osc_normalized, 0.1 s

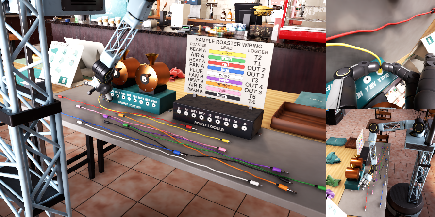R 596 437 47, 41 57 -71, -10 81 58, 4, tips 0 -15 157, 30 118 162, 0 12 159, -30 116 163. Base. Camera -429 -820 586, 73 58 -36, 63 -78 3

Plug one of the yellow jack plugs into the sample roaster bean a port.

[-0.003, 0.001, 0.000, 0.000, 0.000, 0.000, 0.75, 0.000, 0.000, 0.000, 0.000, 0.000, 0.000, 0.000, 0.000, 0.000, 0.000, 0.000, 0.000, 0.001, 0.000, -0.001]
